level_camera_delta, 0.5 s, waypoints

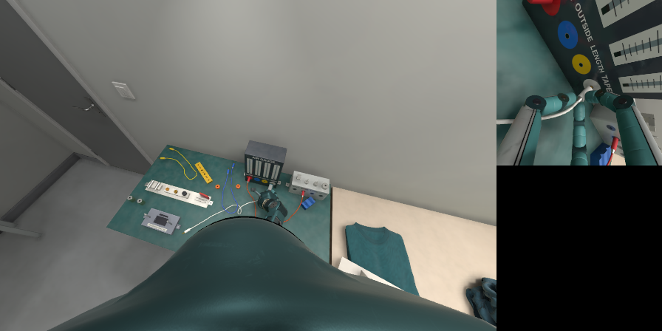R 129 859 402, 28 58 76, 87 -48 5, 12, tips 0 -15 150, 17 10 151, -8 5 149. Base. Camera 1713, 0 83 55, 100 0 0

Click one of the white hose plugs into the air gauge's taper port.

R499500498500500500505t500505502i504502502m493504504 B500500500
